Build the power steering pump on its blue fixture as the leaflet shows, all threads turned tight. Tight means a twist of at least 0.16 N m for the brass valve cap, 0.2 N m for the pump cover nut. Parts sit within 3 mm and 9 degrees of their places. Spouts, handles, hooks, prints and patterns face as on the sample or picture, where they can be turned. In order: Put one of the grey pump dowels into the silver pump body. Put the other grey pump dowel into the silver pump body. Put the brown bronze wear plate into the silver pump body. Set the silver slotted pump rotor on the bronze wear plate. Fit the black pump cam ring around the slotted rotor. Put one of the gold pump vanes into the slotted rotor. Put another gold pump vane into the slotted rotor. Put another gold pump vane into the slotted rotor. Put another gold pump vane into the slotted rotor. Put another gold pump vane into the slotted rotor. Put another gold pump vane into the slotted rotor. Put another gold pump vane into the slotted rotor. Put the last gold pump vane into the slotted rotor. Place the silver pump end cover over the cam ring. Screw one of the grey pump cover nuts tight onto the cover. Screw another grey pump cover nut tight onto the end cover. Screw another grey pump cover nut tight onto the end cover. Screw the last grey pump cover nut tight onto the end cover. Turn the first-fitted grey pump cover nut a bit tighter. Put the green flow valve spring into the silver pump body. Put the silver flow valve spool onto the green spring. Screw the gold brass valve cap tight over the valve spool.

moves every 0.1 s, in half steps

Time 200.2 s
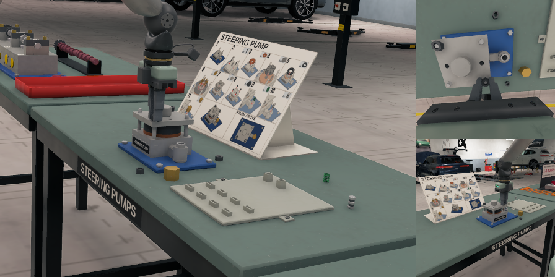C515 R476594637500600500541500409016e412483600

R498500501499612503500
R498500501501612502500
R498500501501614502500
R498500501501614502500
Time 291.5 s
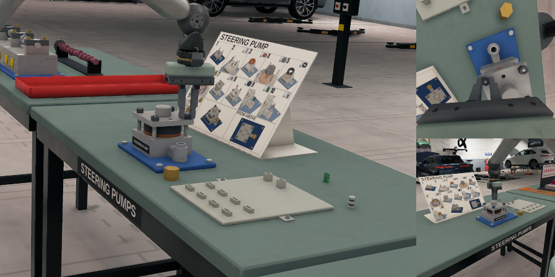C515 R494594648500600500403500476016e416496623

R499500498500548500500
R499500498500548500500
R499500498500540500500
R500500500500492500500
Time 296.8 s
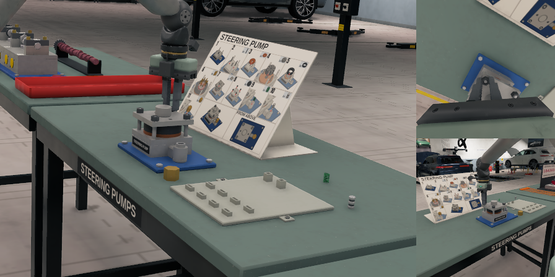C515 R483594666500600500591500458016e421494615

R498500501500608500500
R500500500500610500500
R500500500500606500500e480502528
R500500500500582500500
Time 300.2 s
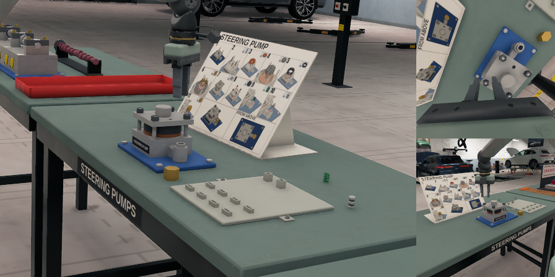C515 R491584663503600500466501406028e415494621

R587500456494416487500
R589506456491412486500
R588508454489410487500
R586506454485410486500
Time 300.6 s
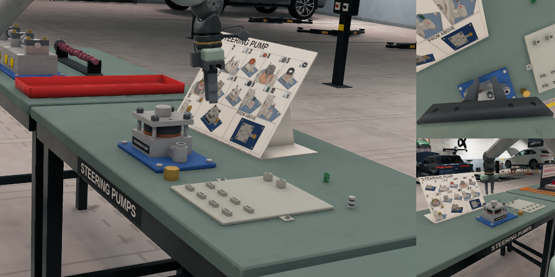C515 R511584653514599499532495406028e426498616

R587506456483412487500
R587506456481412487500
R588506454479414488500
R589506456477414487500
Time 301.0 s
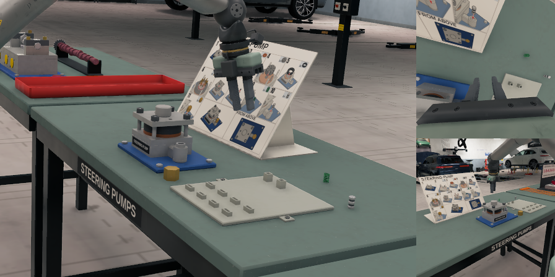C515 R531586643524597498583478448028e436504610

R587506456475414487500
R587504456471414489500
R589506456468416487500
R587512456468416487500
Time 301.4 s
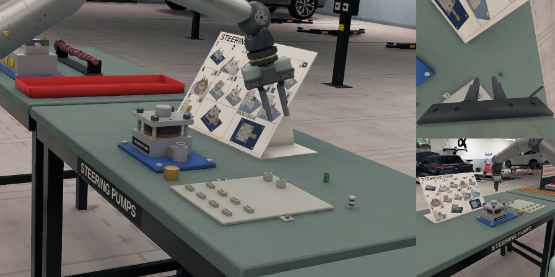C515 R550587633535594496593466515028e447513603

R585516457466416488500
R583528458463418489500
R578540461460420488500
R565556468458420489500
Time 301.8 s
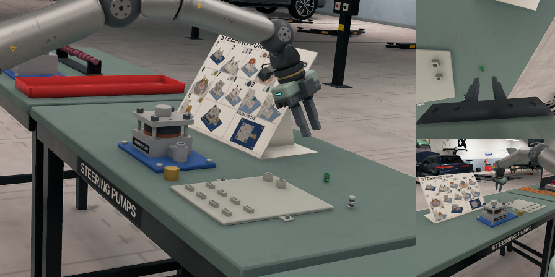C515 R569593624545589496560473575028e457528598

R551568475456422489500
R534572487459432491500
R517562494466446492500
R504536501481470494500
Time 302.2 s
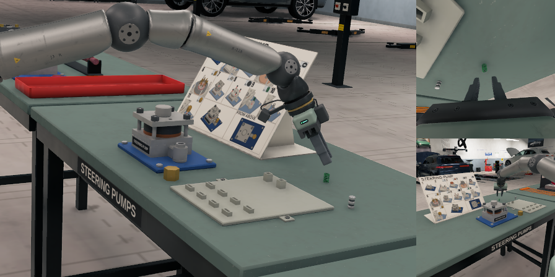C515 R577608620553585495513498599028e462537596

R500512500495490497500
hold
hold
R500514500
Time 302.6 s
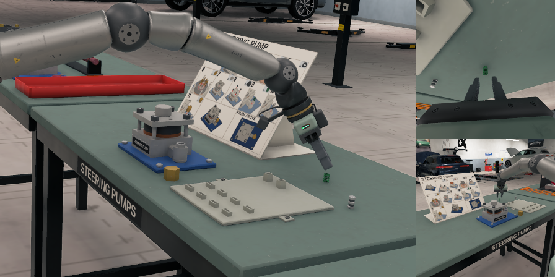C515 R577609620554584496508500600028e462537595

R500526500
R501530502
R501524502
R500514500
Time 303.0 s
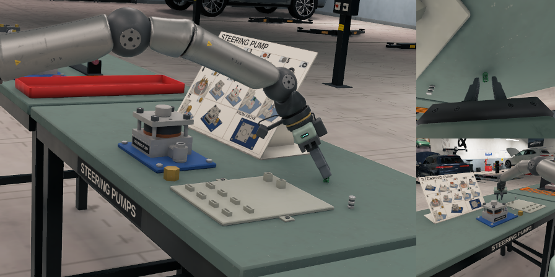C515 R577614620554584496508500600028e463540596

hold
R498500501
R498500501500500500472
R500500500
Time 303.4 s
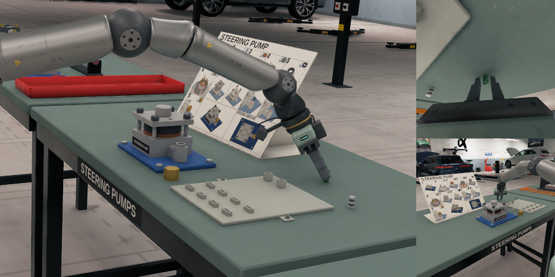C515 R577616620554584496508500600012e463540596

hold
hold
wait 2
R496466501
R486432503
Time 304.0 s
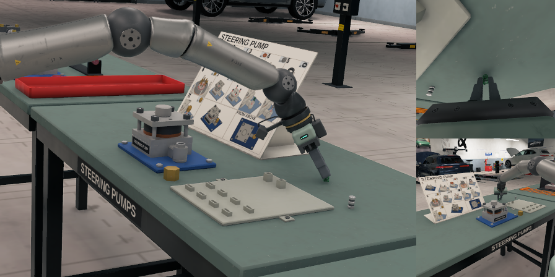C515 R577613620554584496508500600012e462538596

R455424504500496500500
R427440510501492502500
R407456512501488502500
R397474513501486502500
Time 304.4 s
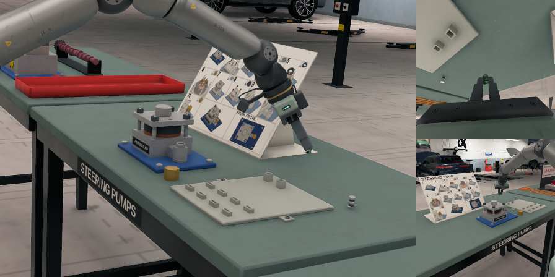C515 R562599622555584499503500600012e452516593

R392484513499486503500
R392488513499486503500
R393490515501486502500
R393488515501486502500
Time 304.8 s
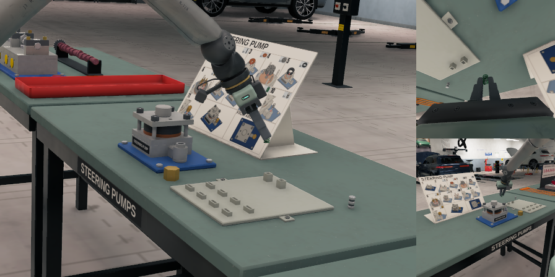C515 R538596625554584505492499600012e437497591

R393488515499484503500
R395488514498484501500
R395488514500486500500
R393490515500486500500
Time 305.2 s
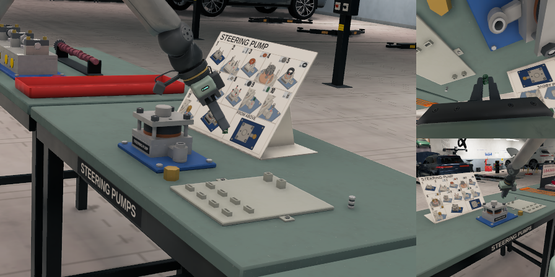C515 R514593628553584511480500598012e420485591

R397500513500486500500
R405514513500486500500
R432536510
R462548506
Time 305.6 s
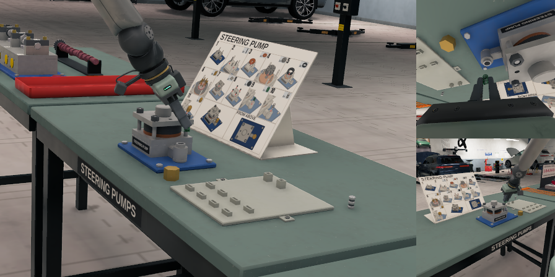C515 R494596630552584516472500596012e408480595

R487534504
hold
R499500498
hold
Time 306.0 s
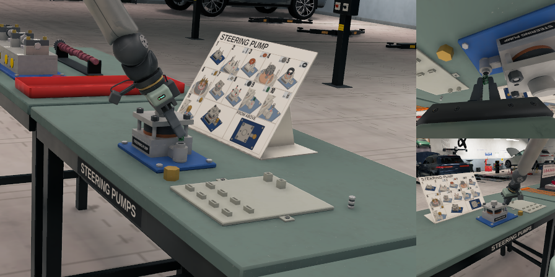C515 R492600630552584516472500596012e407481600

hold
hold
R501504502
R501506502
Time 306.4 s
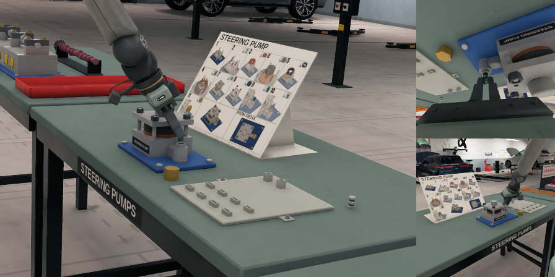C515 R492601631552584516472500596012e407481601

R501508502
R500510500
R500510500
R500508500
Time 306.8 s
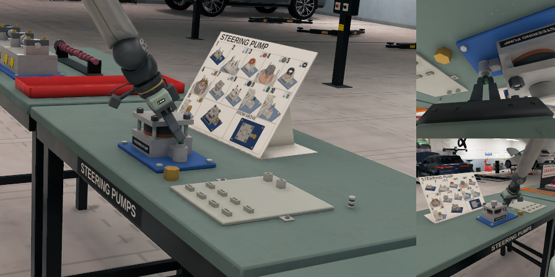C515 R492603631552584516472500596012e408482604

R500508500
R500508500
hold
hold
hold
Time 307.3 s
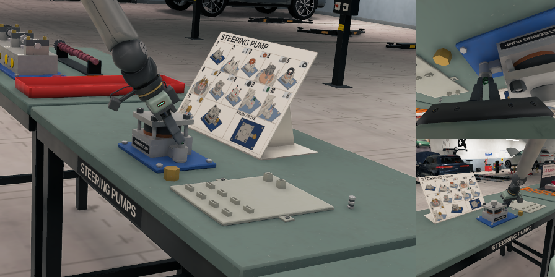C515 R492604631552584516472500596012e408483606

R500500500500500500513
hold
hold
hold
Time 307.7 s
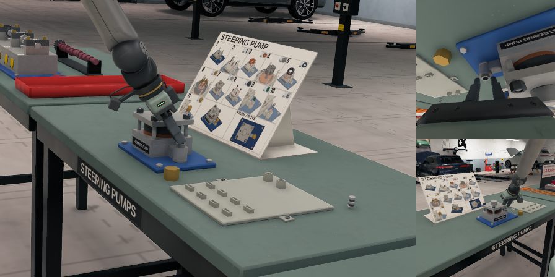C515 R492604631552584516472500596025e408483606

hold
hold
R509478495
R523456486
R552464468500506500500e531496429
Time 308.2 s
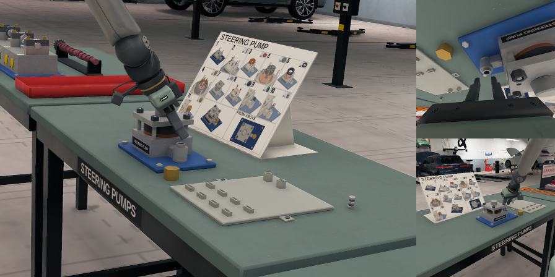C515 R494599629552584515472500596025e409481597

R580486454501514502500e551514451
R593500450501516502500
R597502442501516502500
R597504444501516502500
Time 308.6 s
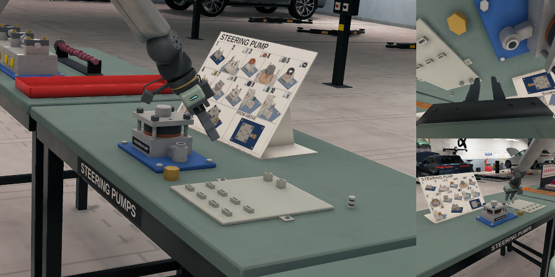C515 R514597618552585510483500599025e422486587

R597506444500516500505
R595506445499516498500
R595504445500516500500
R595504445500516500500
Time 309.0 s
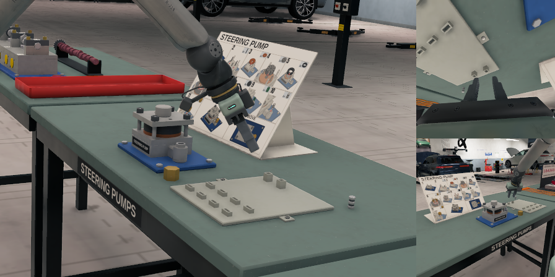C515 R536599606552585503495499600030e436495581

R595504445499516498500
R596504447499516498500
R595504445499516498500
R595506445499516498500
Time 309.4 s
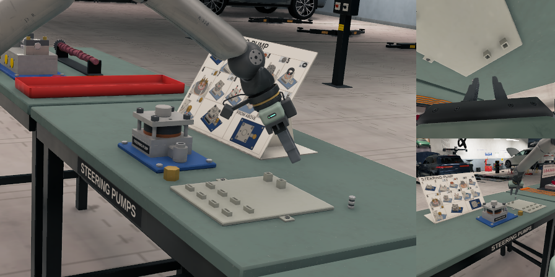C515 R558600594553585496508500600030e449509576

R595506445499516498500
R595508445499516496500
R591516451499514496500
R566534465499508496500
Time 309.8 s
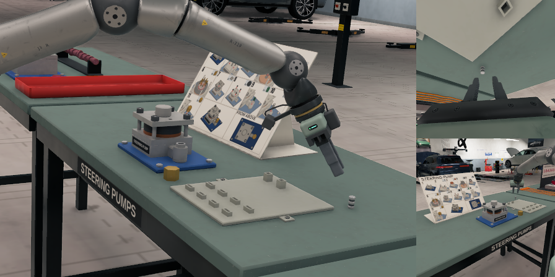C515 R576601583553585490519500598030e461530575

R538546481499504498500
R516528492
hold
hold
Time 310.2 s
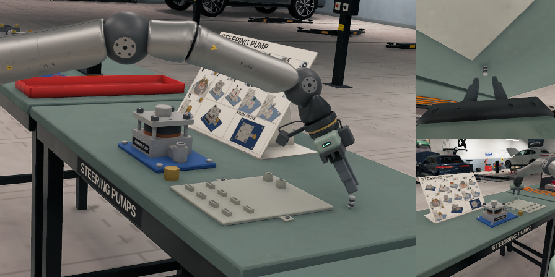C515 R583608579553584488522500598030e465540575

hold
R501514502
R501524502
R501528502
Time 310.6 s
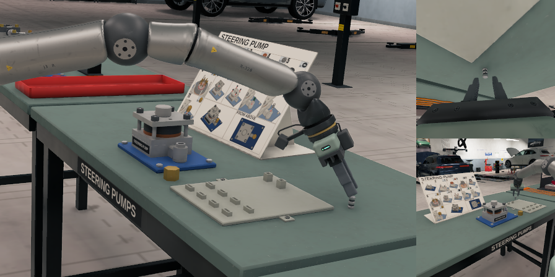C515 R584611579553584488521500598030e465541575

R500524500501500497500
R500516500
hold
hold
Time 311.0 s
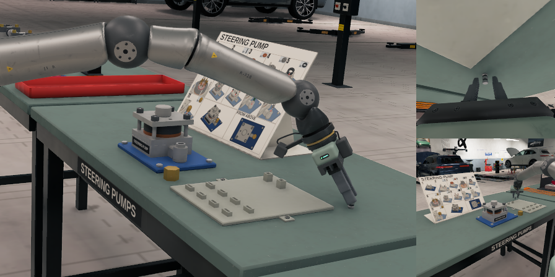C515 R584615580554584489521499598030e465542575

R500500500500500500470
hold
hold
hold
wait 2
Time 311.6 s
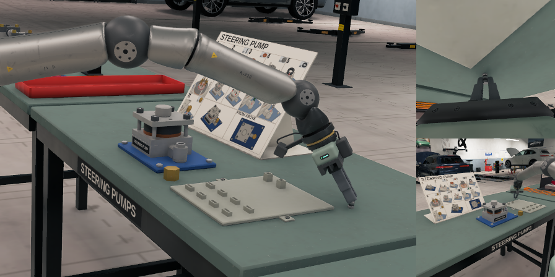C515 R584615580554584489521499598011e465542575

R496468501
R487436506500498500500
R465428520501496502500
R442440534499494503500
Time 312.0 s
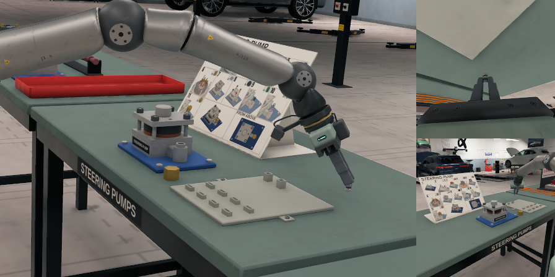C515 R580604581554584490520499598011e462532574

R424456544499488503500
R413474550501486502500
R411486551501486502500
R410490553501484502500
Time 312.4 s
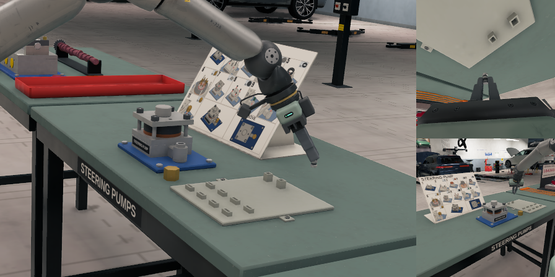C515 R561597592554584494510500599011e450510576

R410492551501484502500
R410490551501484502500
R410490553501484502500
R410490553499484503500
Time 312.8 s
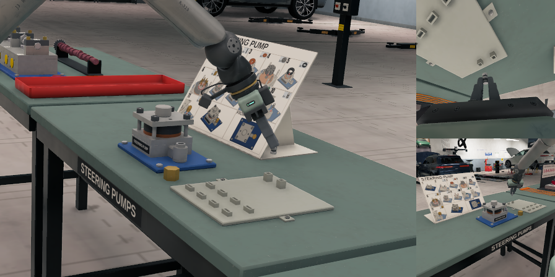C515 R541595603554584502498500600011e437496578

R411490551498484501500e442454523
R411490551500484500500e442458523
R411490551500486500500
R411492551500486500500
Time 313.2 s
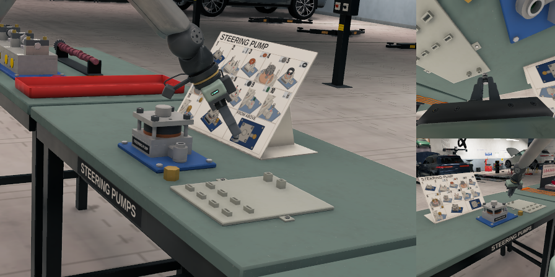C515 R521592615554584507486500599011e424487584

R410490553500484500500
R412492553500484500500
R413504550502486499500
R420518546500488500500
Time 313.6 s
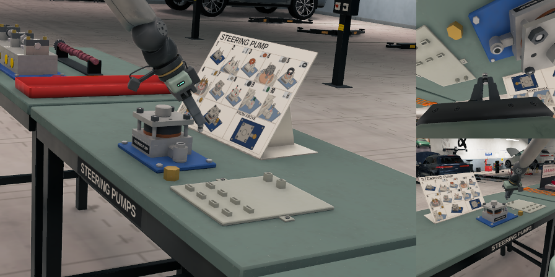C515 R503591625553584513476500597011e411480588

R444536534500492500500
R472548518
R487534506
hold
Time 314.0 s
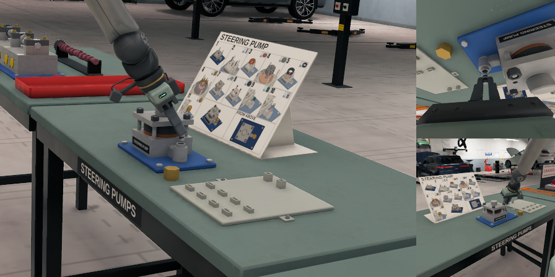C515 R492599631553584516471500596011e407481599

hold
hold
R501500502
R503504501
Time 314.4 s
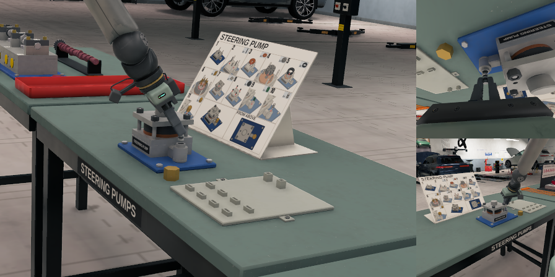C515 R492599631553584516471500596011e407481599

R502508499
R502510499
R500510500
R500512500
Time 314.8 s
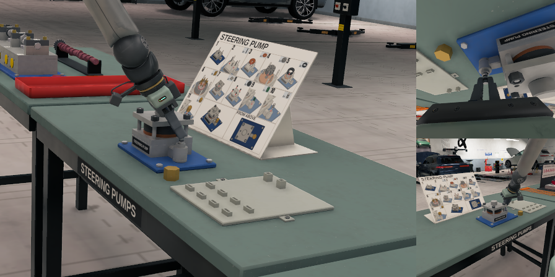C515 R493601631553584516471500596011e408482602

R501512497
R502510499
R501508497
R502506499
